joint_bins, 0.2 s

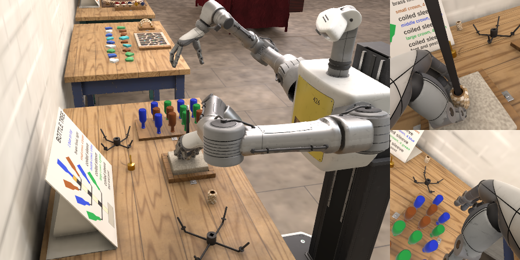R joints -22 81 57 130 90 -90 27, 403 -541 1050, 0 0 -100, 100 0 0, 104, tips 9 -10 133, 25 112 135, 7 113 135, -11 113 131. L joints 90 18 -83 109 -139 76 -55, 483 -188 821, 3 -40 -92, -100 1 -4, 24, tips 15 -28 134, 26 -70 135, 7 -66 135, -11 -46 60. Torso joints 595. Base. Camera 738 971 1577, -21 -85 -48, -97 23 1

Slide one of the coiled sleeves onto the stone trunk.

128 128 128 128 128 128 128 255 128 128 128 128 128 128 128 128 128 128 128 128 131 133 131 133 133 129 127 67 127 130 128 128 125 128 128 126 128 128 128 128 128 128 128 128
